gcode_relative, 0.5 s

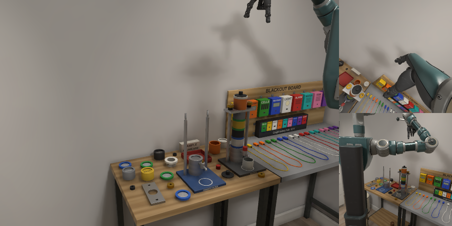R 395 -393 665, 21 -11 -97, 88 -40 24, 96, tips 15 -11 123, 24 102 126, 6 104 126, -10 40 66, -21 39 60. Base. Camera 93 777 595, 51 -81 -29, -85 -53 -1

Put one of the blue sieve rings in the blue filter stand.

G91 G1 X52.1 Y45.3 Z-27.3 A-4.1 B-7.6 C-14.8 S96.0
